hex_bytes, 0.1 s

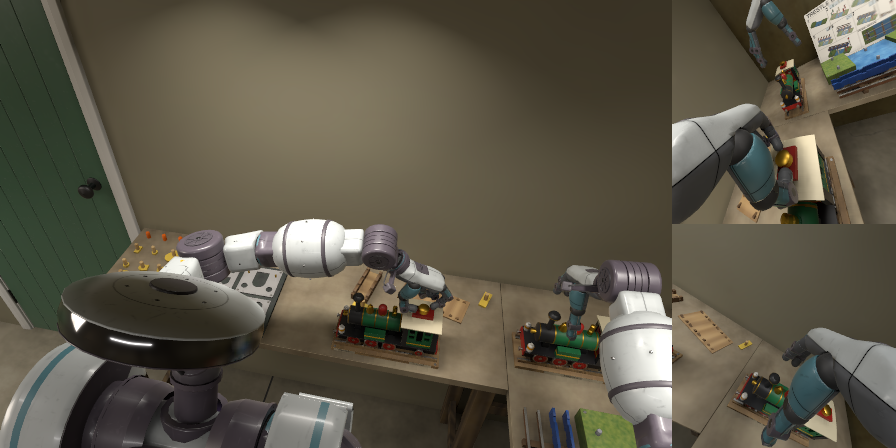R 558 860 712, 0 100 0, 22 0 98, 114, tips 21 -9 153, 34 126 155, 9 125 155. L 238 953 789, 5 100 0, -99 5 -14, 20, tips 25 -29 134, 25 -84 135, 9 -56 79. Base. Camera 1115, 0 64 77, 100 -1 0

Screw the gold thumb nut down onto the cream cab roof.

8008008008008008000BE8008008008008008008008008008027F87C8800800800D718008008008008008008007FC80F800800800
